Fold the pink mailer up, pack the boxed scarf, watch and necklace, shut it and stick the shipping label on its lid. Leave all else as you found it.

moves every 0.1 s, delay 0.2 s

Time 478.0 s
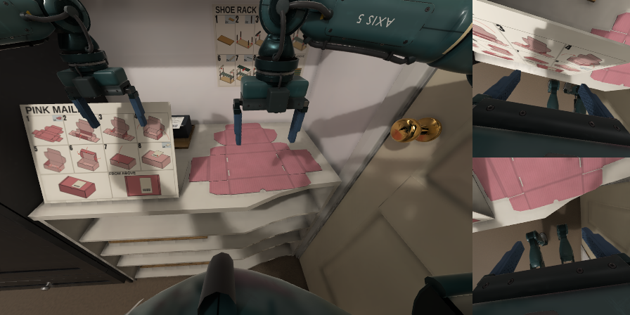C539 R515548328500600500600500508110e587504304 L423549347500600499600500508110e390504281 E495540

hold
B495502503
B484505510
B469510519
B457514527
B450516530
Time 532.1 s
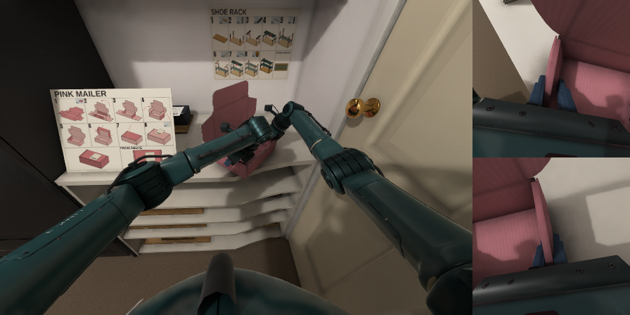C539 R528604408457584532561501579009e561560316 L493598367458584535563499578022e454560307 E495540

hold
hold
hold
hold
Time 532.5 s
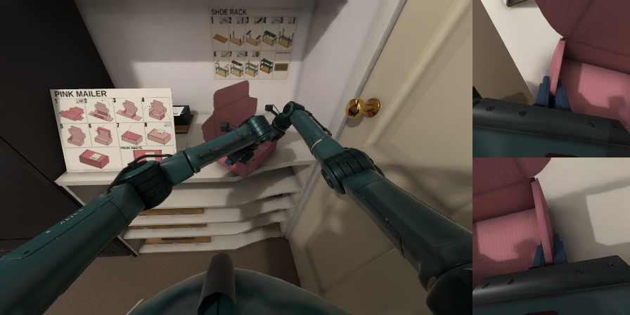C539 R528604408457584533562500579009e561560316 L492598367457584534562500578009e453560307 E495540

L500506500500500500497
L500514500
L500520500
L500525500499500500506
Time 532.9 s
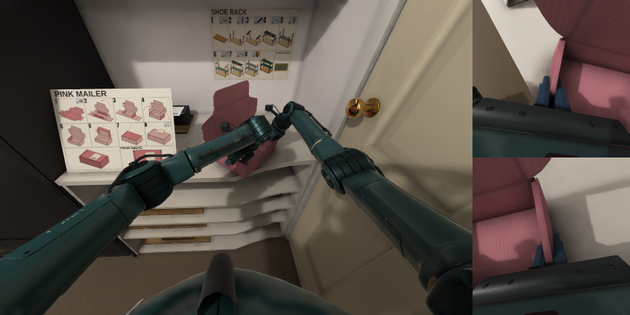C539 R528604409458584533562500579009e562560316 L492598367457583534562501578009e454560307 E495540

L500526499
L499516500500499500506
hold
hold
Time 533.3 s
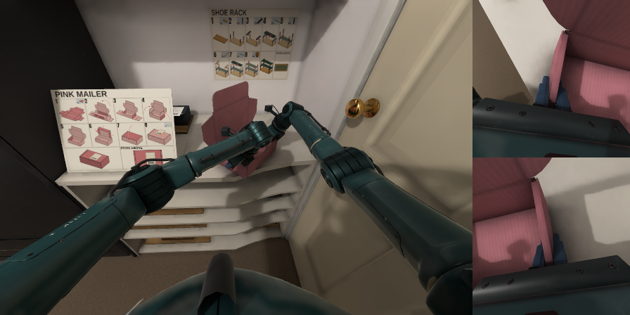C539 R529605409459585533562500578009e561559316 L492603367457584534563501577010e454562306 E495540

hold
R500503501501500501500 L499504500500499501520
R500504500 L501498500500500500500
R500504500500500500500 L507481497503500498500
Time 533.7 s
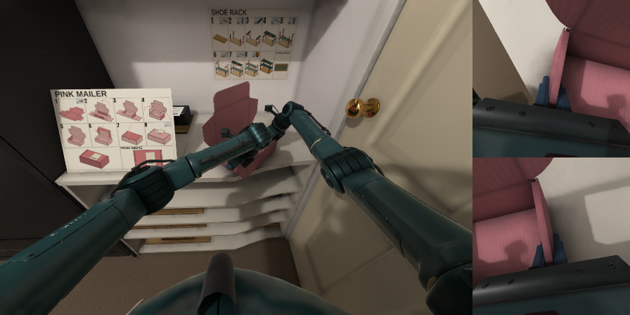C539 R529605409459585533562500578009e561559316 L492603367458584534563500578010e454562306 E495540

L512465492507500495500e493489505
L514458487510500492500
R501504500500501500500 L511459483512501491500
R504504498500506500500 L499471476507508495500e471496503
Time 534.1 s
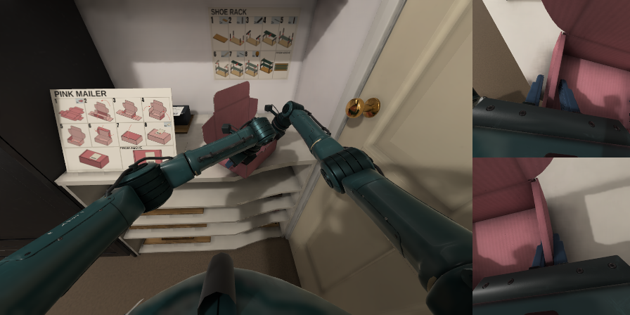C539 R529605408459585533562500579009e561559316 L495596365461584538563495578030e453560307 E495540

R507504496501513500500 L486485469501517500500e456488504
R508504494501518501500 L472494471498522503500e444480502
R508503492501521501500 L461499478496522504500e434474496
R507504490500523501500 L456502483496522504500e436476489
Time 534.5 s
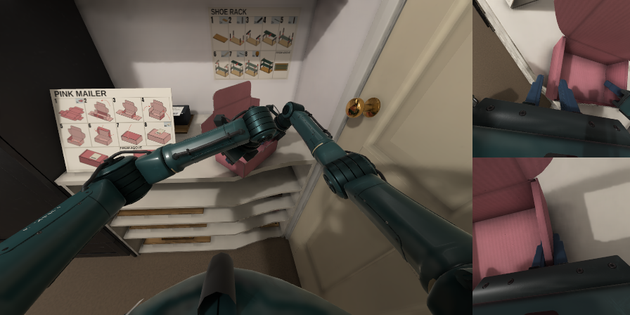C539 R530605408463586536569499573009e564564314 L495583354473582551571482568030e440557308 E495540

R506504489501525501500 L455503485496522504500e438487481
R504504487501526501500 L455503486496522504500e440495474
R502504485500527501500 L455503488496522504500e442497468
R499505483500528501500 L455504488497521504500e447498463
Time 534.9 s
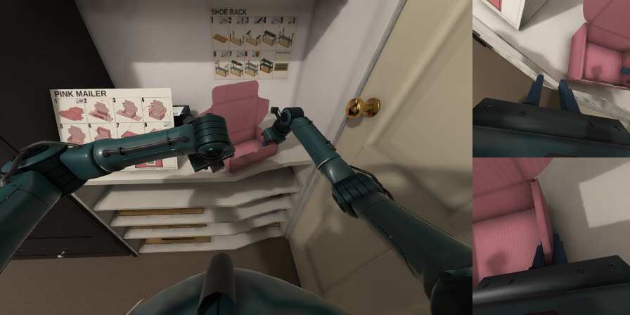C539 R534604404477585547589499546009e570574309 L477583346486583554591489541030e412548304 E495540

R496505482500529500500 L455503488497521504500e449501457
R493505483501529500500 L455503489497522504500
R491504483501529500500 L455504489497522504500
R488505484501527500500 L455503489497521504500
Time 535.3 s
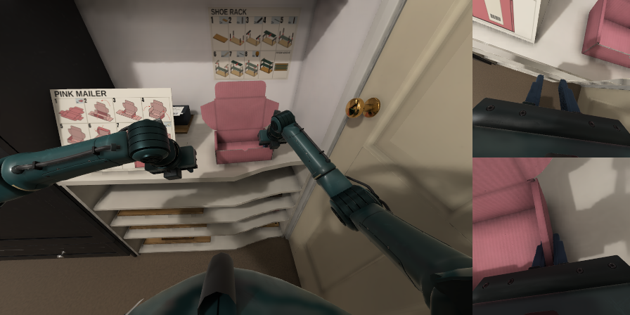C539 R534605397497586552600499506009e569580305 L458584340499585552599495509030e388548288 E495540

R486505485501526500500 L458502489497520504500
R485505487501524500500 L474501494498513502500
R485505489501522500500 L491501499
R486505491501519500500
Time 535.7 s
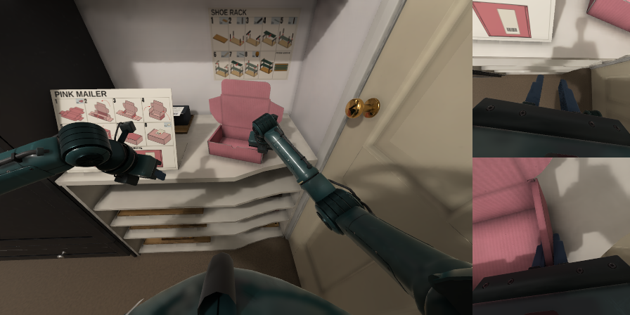C539 R529605390518585549594500466009e560582305 L438585335511588547597500477030e372545266 E495540

R487505493501516499500 L500501500
R492505496500510499500
R497505498500504499521
hold
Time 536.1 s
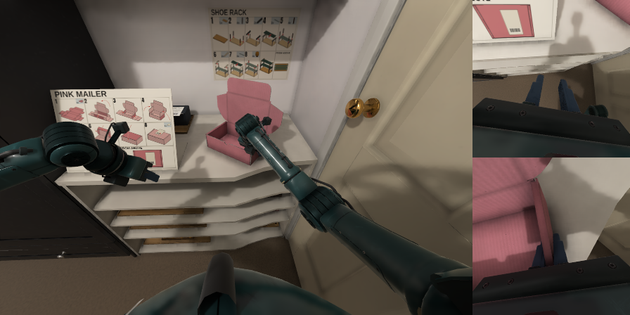C539 R524604386531585542581500441009e550581306 L436585334512588546596500473030e371545263 E495540

hold
hold
hold
hold
